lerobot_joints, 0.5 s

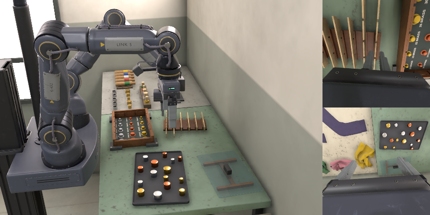R joints -1 10 -10 78 -18 89 -10, 427 -369 364, 0 0 -100, 0 100 0, 110. L joints 0 41 -3 96 -26 45 97, 496 229 71, -1 0 -100, -99 16 1, 16. Torso joints 577. Base. Camera 291 -1314 840, 11 90 -43, 99 -13 -3
{"right_j1.pos": -0.7, "right_j2.pos": 9.8, "right_j3.pos": -10.5, "right_j4.pos": 77.6, "right_j5.pos": -18.0, "right_j6.pos": 89.4, "right_j7.pos": -9.9, "right_grip.pos": 100, "left_j1.pos": 0.4, "left_j2.pos": 41.4, "left_j3.pos": -3.0, "left_j4.pos": 95.8, "left_j5.pos": -26.2, "left_j6.pos": 45.2, "left_j7.pos": 97.2, "left_grip.pos": 15, "t1.pos": 577.2, "forward.pos": 0.0, "left.pos": 0.0, "turn_left.pos": 0.0}

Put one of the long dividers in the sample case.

{"right_j1.pos": -0.7, "right_j2.pos": 9.8, "right_j3.pos": -10.5, "right_j4.pos": 77.5, "right_j5.pos": -18.0, "right_j6.pos": 89.4, "right_j7.pos": -9.9, "right_grip.pos": 100, "left_j1.pos": 0.6, "left_j2.pos": 43.0, "left_j3.pos": -3.6, "left_j4.pos": 96.0, "left_j5.pos": -26.5, "left_j6.pos": 42.9, "left_j7.pos": 98.0, "left_grip.pos": 15, "t1.pos": 577.2, "forward.pos": -0.1, "left.pos": 0.1, "turn_left.pos": 0.0}
